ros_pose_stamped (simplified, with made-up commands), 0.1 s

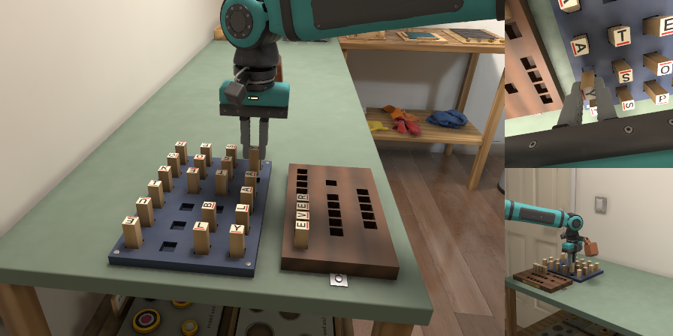R 810 305 60, 0 0 -100, 65 76 0, 17. Camera 299 655 371, 72 -49 -49, -56 -83 1
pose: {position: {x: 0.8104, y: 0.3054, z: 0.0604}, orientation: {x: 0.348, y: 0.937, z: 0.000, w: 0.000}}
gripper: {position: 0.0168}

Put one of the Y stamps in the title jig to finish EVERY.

pose: {position: {x: 0.7860, y: 0.3034, z: 0.1007}, orientation: {x: 0.348, y: 0.937, z: 0.001, w: 0.000}}
gripper: {position: 0.0000}
